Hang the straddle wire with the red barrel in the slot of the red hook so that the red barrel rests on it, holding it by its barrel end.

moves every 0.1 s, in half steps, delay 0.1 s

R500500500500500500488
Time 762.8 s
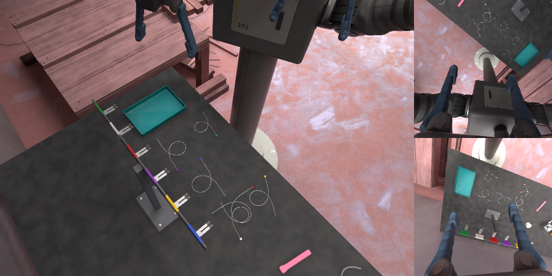C560 R479622386500600500592500460124e420584439 L553598372500600500408500539124e627570357

R506508495500502500500
R516520487500504500477
R534538475500508500500
R549554463500512500481
R563572451500516500500
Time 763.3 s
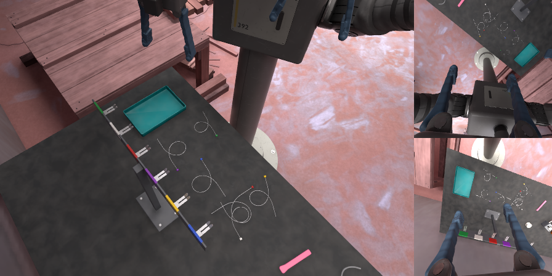C560 R482626383500600500591500458096e422586434 L553598372500600500408500539124e627570357

R574584442500520500489
R582592437500522500500
R585594437498522499488
R585596437498522499500
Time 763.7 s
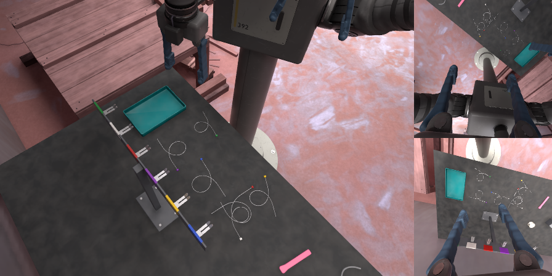C560 R492637376499600501586501450079e426591423 L553598372500600500408500539124e627570357

R585598437498522499488
R585600437498522499500
R583600436498522499488e560570415
R583602436498522499500
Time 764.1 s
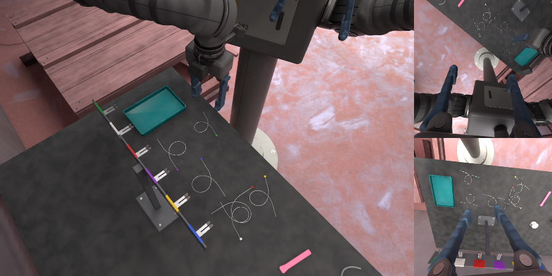C560 R505653366499600501580501440055e435599408 L553598372500600500408500539124e627570357

R580602436498522499488
R579604438498522499500
R578606439498522499488
R577608441498522499500
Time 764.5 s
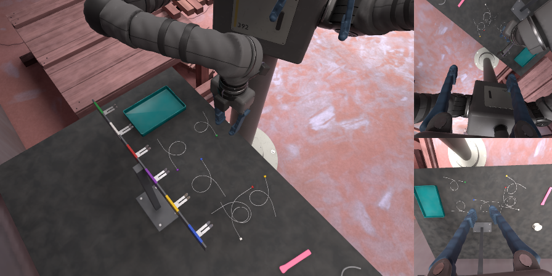C560 R518669355499600501572501430032e446610396 L553598372500600500408500539124e627570357

R574610442496522499500
R570614444496522499500
R567616449497522501500e571586467
R560622451498522499500
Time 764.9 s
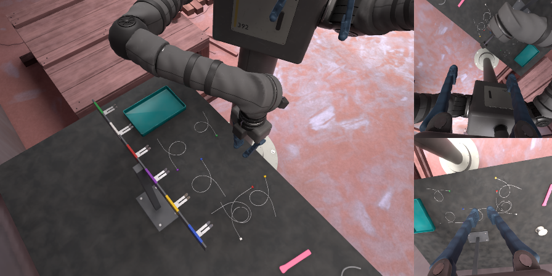C560 R532689345500600501561501421021e461624386 L553598372500600500408500539124e627570357

R555626455498522499500
R545622463497522501500
R534614472497520501500
R522596481497516501500
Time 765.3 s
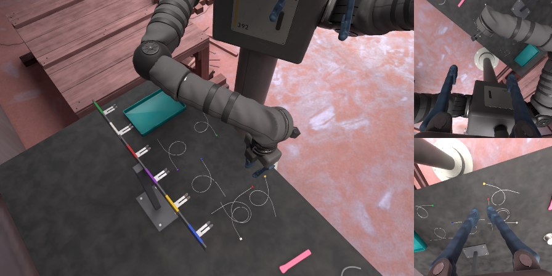C560 R541708339500600501551501414021e472637383 L553598372500600500408500539124e627570357

R512578489498512499500
R507554493498508499500
R502536497
R501520498
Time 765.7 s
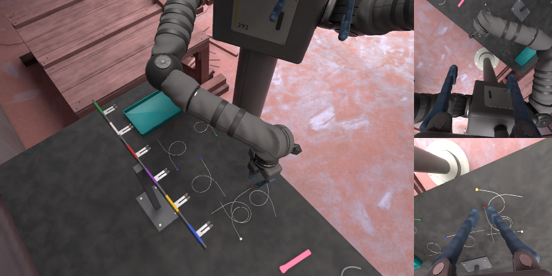C560 R543720337500600501546501411021e475644384 L553598372500600500408500539124e627570357

R498510499
hold
R498502499
hold
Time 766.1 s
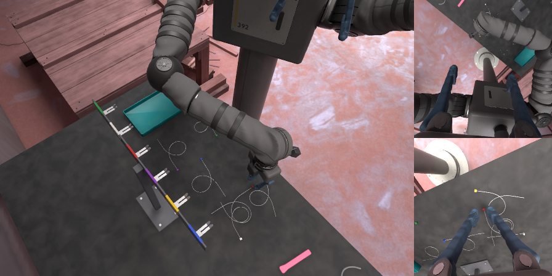C560 R543722337500600500545500411021e475645384 L553598372500600500408500539124e627570357

hold
R500512500500496500495
R502524501500492500500
R502536501500486500500
R502542501499482502500e507528505
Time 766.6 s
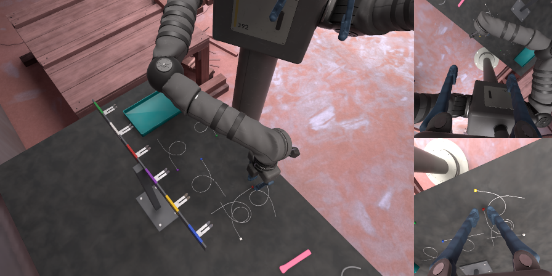C560 R543724337500600500547500412016e476646384 L553598372500600500408500539124e627570357

R500542500497484501500
R500536500498488499500
R500526500
R500516500500496500500
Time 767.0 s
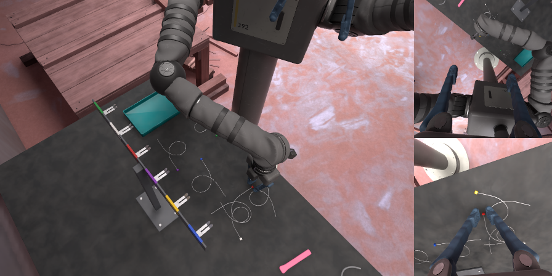C560 R543730337500600500554500416016e476650385 L553598372500600500408500539124e627570357

R500508500
hold
hold
R500506500500500500485
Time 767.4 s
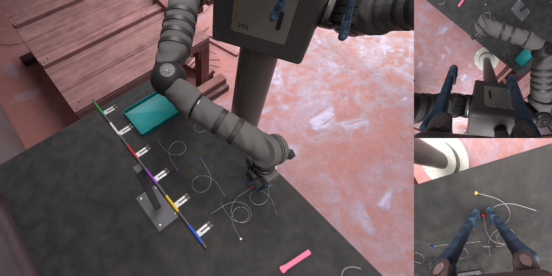C560 R543731337500600499555500417015e477651385 L553598372500600500408500539124e627570357

hold
hold
hold
hold
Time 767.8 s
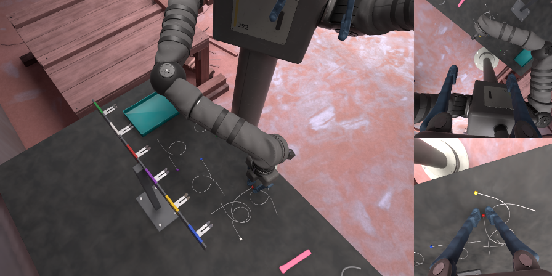C560 R543731337500600499555499417006e476651385 L553598372500600500408500539124e627570357

hold
hold
hold
hold
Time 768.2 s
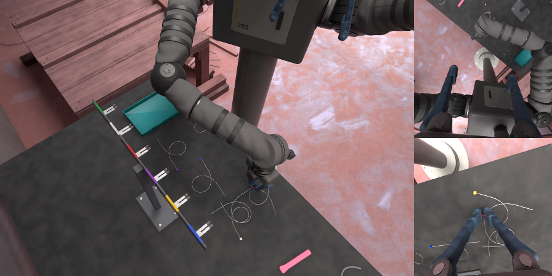C560 R543732336500600499555499417005e477651385 L553598372500600500408500539124e627570357

hold
R499490502
R496472502
R492444502
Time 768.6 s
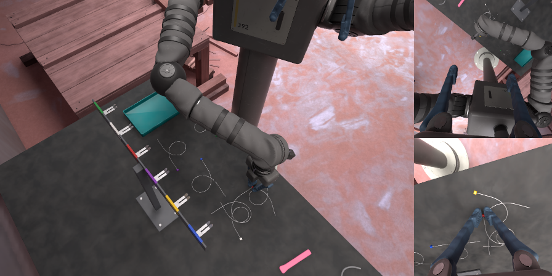C560 R543731337500600499555499417005e477651385 L553598372500600500408500539124e627570357

R486420500500504500500
R477410501498516503500
R472410502494530508500
R466420503492542512500
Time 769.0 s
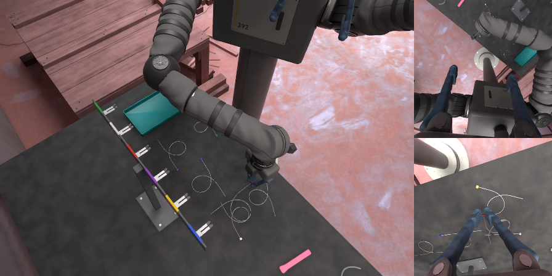C560 R540717337499600498550499413005e472641384 L553598372500600500408500539124e627570357

R463430504489546512500
R463440504488548511500e479464503
R463446504485548511500e481470504
R462452503485550511500
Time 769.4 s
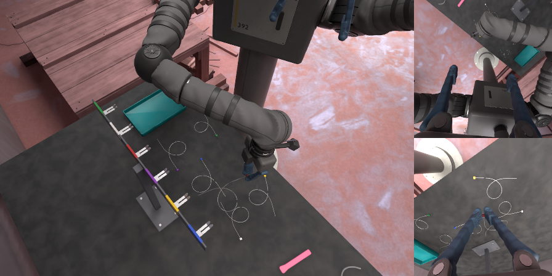C560 R534707337491599492526495403005e468635384 L553598372500600500408500539124e627570357

R463454504485550511500
R463458504484550509500
R463460504483548508500
R463462504481548506500
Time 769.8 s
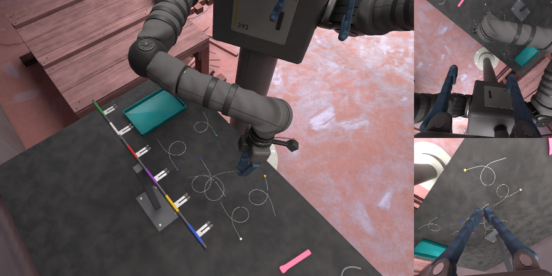C560 R529701338484598487502487401005e466631385 L553598372500600500408500539124e627570357

R464464502480548508500
R464464502480548508500
R464466502478548507500e489462505
R464466502478546504500e488462507
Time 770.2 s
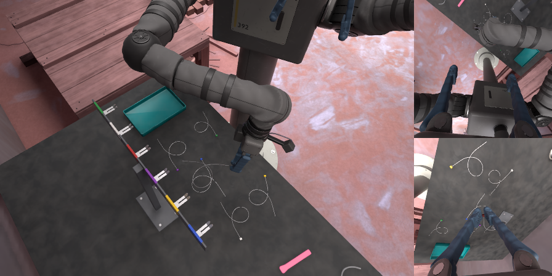C560 R523694338476595481474475407005e463625386 L553598372500600500408500539124e627570357

R465468505476546503500e490456508
R466468503476546503500e490454508
R466470503476546503500e493458507
R466470503474546502500e494454508
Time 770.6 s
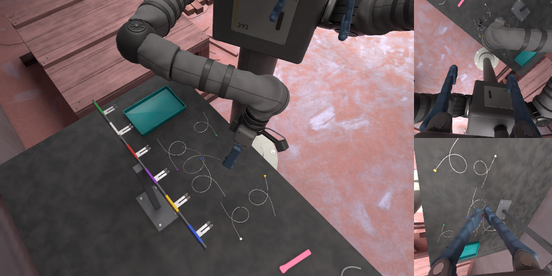C560 R517689339469592476452462421005e461619387 L553598372500600500408500539124e627570357

R466470503473544501500e493456510
R465470505473544501500e493456510
R466470503471544500500e495454511
R466472503471544500500e497454512
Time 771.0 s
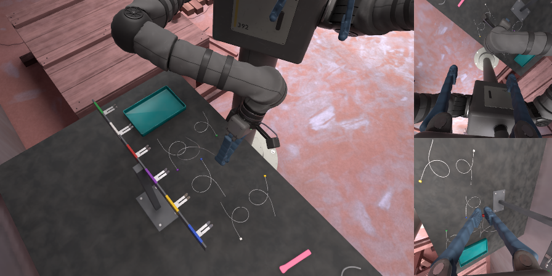C560 R512684339462588470435452442005e460612388 L553598372500600500408500539124e627570357

R466472503470542499500e498450513
R464470502470542499500e497458512
R463470504468542497500e495458514
R463470504468542497500e497458515
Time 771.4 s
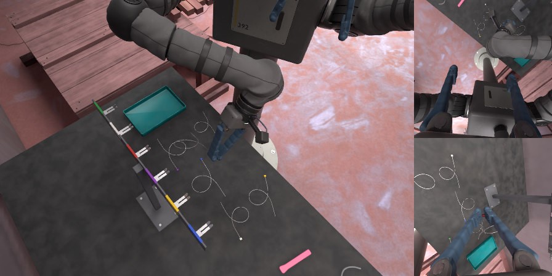C560 R506680340456583465423445468005e459605390 L553598372500600500408500539124e627570357

R463470504466540496500e500454514
R464470502466538496500e501454516
R464472502465538495500e499460516
R464470502465538495500e500458517
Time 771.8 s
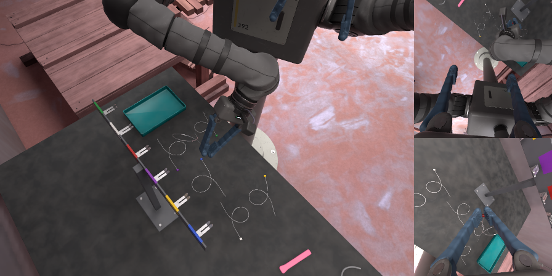C560 R500675340450577460417444496005e459598393 L553598372500600500408500539124e627570357

R463470504463538494500e500460517
R462470503463536494500e501454520
R460470502461536493500e498458521
R460468502462534491500e498462521
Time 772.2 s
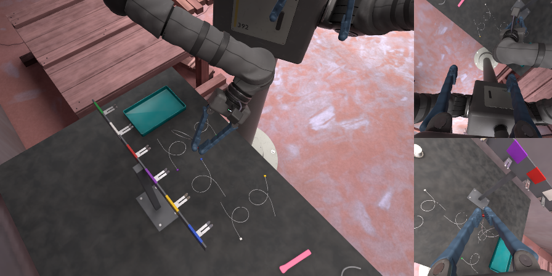C560 R494670341444570456417449524005e459591396 L553598372500600500408500539124e627570357

R460468502462534491500e497462522
R457466502461532490500e499460523
R456466501460532492500e502456526
R454464500458530491500e496462524
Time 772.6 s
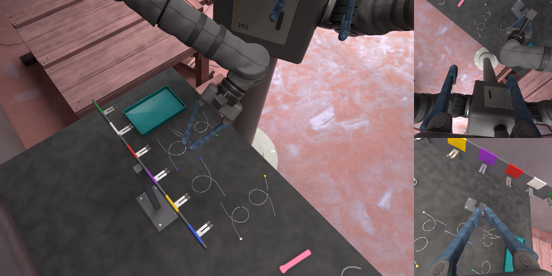C560 R487665341439563452422462549005e458585399 L553598372500600500408500539124e627570357

R452462499458530491500e496464527
R450462499458530491500e494464527
R448460498459528489500e488470528
R447460495461524490500e482478526
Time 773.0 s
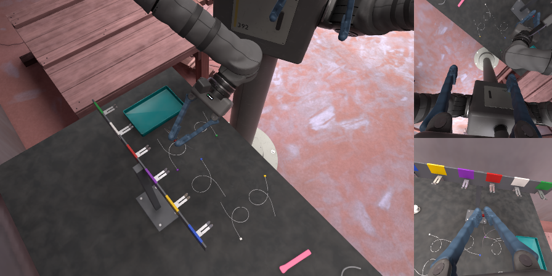C560 R481660341435556449428478566005e458580403 L553598372500600500408500539124e627570357

R451462493465522491500e482480526
R458468491471516492500e490478522
R466474489479512495500e496480519
R475482490487508498500e497486515
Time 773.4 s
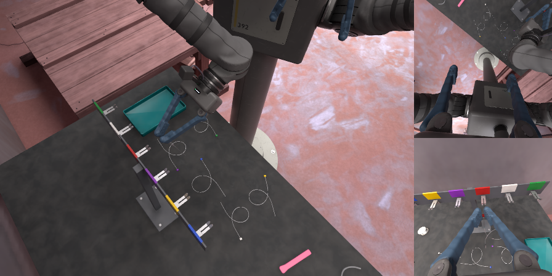C560 R472653339432550446436496577005e455576408 L553598372500600500408500539124e627570357

R483486493e496492509
R490492493496502499500e495496507
R495496497498500499500
hold
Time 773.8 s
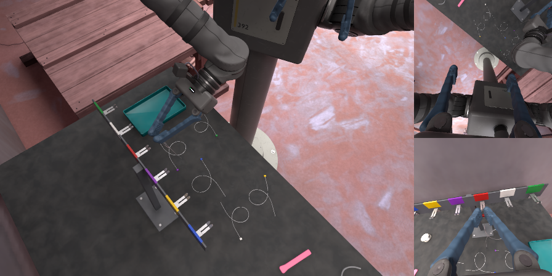C560 R470652338431548446438499578005e454575409 L553598372500600500408500539124e627570357

hold
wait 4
R498500499
R490498493
R480496486
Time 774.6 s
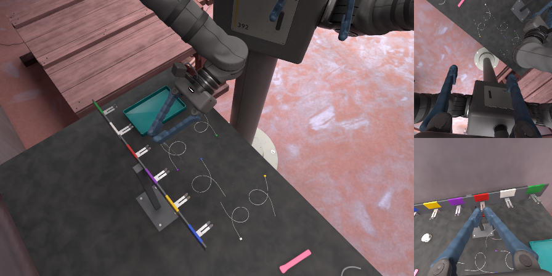C560 R470651338432549446438499578006e454575409 L553598372500600500408500539124e627570357

R474496482
R471498478
R473500479
R473502479
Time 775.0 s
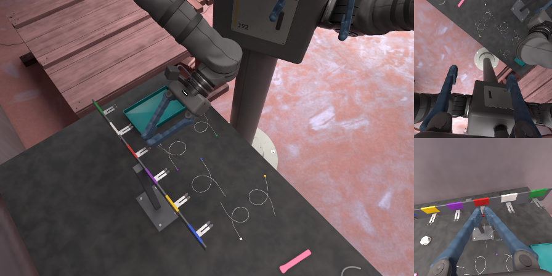C560 R466651335431549446438499578005e451576410 L553598372500600500408500539124e627570357

R476504481
R480508484
R485512487
R490512490
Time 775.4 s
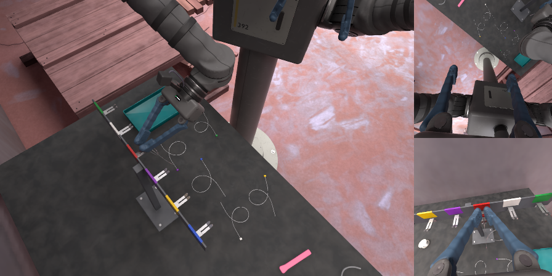C560 R462652332432549446438499578005e449577410 L553598372500600500408500539124e627570357

R496510495
R498506499
R500504500
hold
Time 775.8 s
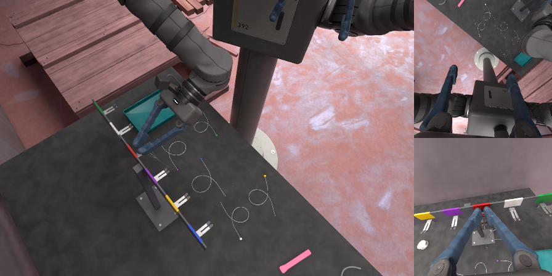C560 R461653331432549446438499578005e449579409 L553598372500600500408500539124e627570357

hold
hold
hold
R500500500500500500515
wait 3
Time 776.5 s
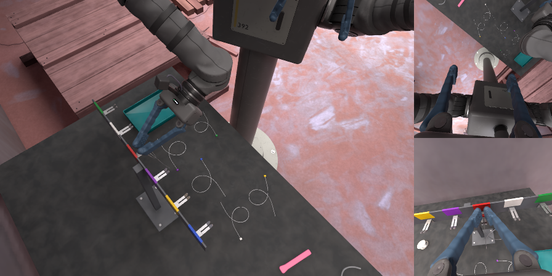C560 R461654331432549446438499578011e449579409 L553598372500600500408500539124e627570357

hold
hold
hold
R507496505
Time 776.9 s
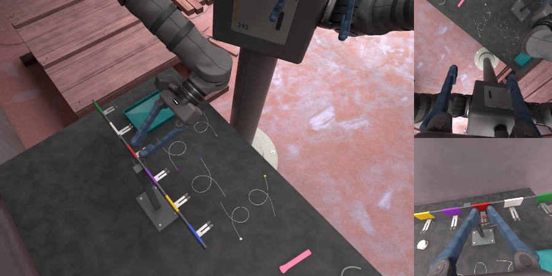C560 R461654331432549446438499578021e449579409 L553598372500600500408500539124e627570357

R513490509
R527478521
R539470532
R557464544
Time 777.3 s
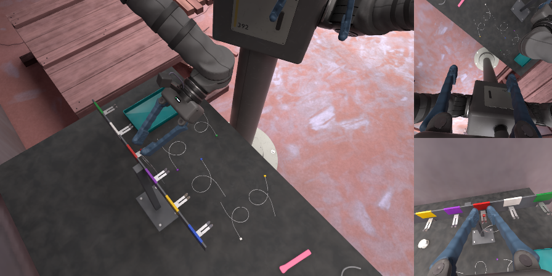C560 R464652333432549446437499578021e450576410 L553598372500600500408500539124e627570357

R569462552
R567466551
R559472545
R544480535
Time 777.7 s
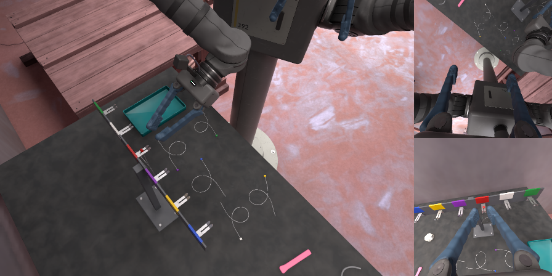C560 R473646340432548445437500578021e455572411 L553598372500600500408500539124e627570357

R531486526
R517492514
hold
hold
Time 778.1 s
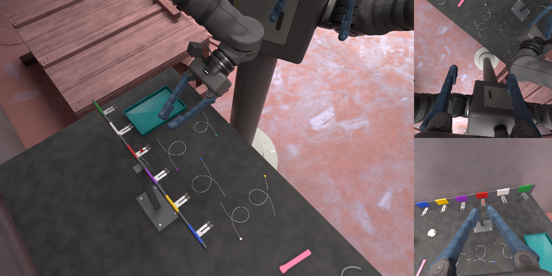C560 R479644345432549446437499578021e459569411 L553598372500600500408500539124e627570357

hold
hold
hold
R500500500
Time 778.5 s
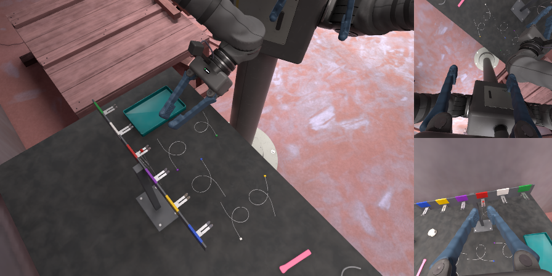C560 R479643345432549446438499578021e459568411 L553598372500600500408500539124e627570357

hold
hold
hold
hold
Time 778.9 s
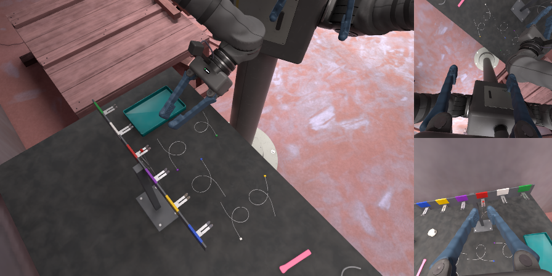C560 R479643345432549446438499578021e459568411 L553598372500600500408500539124e627570357

hold
hold
hold
hold
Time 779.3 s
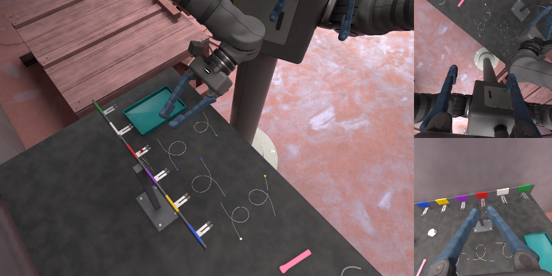C560 R479643345432549446438499578021e459568411 L553598372500600500408500539124e627570357

done
